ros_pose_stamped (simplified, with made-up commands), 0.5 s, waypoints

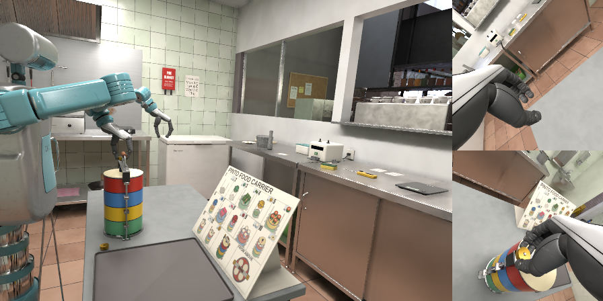R 376 18 1056, 0 1 -100, 81 -58 0, 20, tips 15 29 124, 24 64 125, 6 64 125. L 597 251 1118, 0 0 -100, -100 0 0, 28, tips 15 -25 125, 21 -68 126, 4 -69 125. Base. Camera 273 -1104 1279, 45 88 -16, 89 -45 6
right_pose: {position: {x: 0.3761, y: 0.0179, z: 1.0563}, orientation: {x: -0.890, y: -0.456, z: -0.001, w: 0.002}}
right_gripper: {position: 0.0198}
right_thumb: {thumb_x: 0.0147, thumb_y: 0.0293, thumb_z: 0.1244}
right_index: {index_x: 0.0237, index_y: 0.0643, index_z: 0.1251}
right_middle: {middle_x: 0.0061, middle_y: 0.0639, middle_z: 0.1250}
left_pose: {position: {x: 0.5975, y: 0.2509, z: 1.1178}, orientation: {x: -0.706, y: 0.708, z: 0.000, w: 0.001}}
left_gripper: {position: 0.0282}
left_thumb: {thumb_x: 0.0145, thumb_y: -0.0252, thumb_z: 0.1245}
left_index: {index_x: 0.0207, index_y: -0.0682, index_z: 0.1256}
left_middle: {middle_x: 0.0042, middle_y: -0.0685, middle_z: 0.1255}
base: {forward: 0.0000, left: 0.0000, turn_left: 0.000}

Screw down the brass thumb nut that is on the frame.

right_pose: {position: {x: 0.3770, y: 0.0174, z: 1.0570}, orientation: {x: -0.934, y: -0.357, z: 0.002, w: 0.000}}
right_gripper: {position: 0.0054}
right_thumb: {thumb_x: 0.0168, thumb_y: 0.0432, thumb_z: 0.1203}
right_index: {index_x: 0.0227, index_y: 0.0586, index_z: 0.1234}
right_middle: {middle_x: 0.0060, middle_y: 0.0594, middle_z: 0.1232}
left_pose: {position: {x: 0.5981, y: 0.2508, z: 1.1175}, orientation: {x: -0.706, y: 0.708, z: 0.000, w: 0.001}}
left_gripper: {position: 0.0284}
left_thumb: {thumb_x: 0.0147, thumb_y: -0.0247, thumb_z: 0.1245}
left_index: {index_x: 0.0207, index_y: -0.0683, index_z: 0.1256}
left_middle: {middle_x: 0.0042, middle_y: -0.0687, middle_z: 0.1255}
base: {forward: -0.0004, left: -0.0003, turn_left: 0.000}
